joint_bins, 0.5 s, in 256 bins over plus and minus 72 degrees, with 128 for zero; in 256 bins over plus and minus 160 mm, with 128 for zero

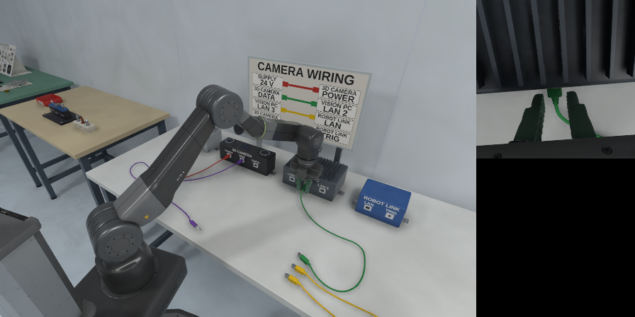R joints 34 59 52 0 69 -19, 572 -428 45, 0 0 -100, -27 -96 0, 24. Torso joints 455. Base. Camera -287 -492 727, 78 30 -54, 35 -94 -2

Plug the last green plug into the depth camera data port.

129 124 131 128 130 128 64 128 128 128 128
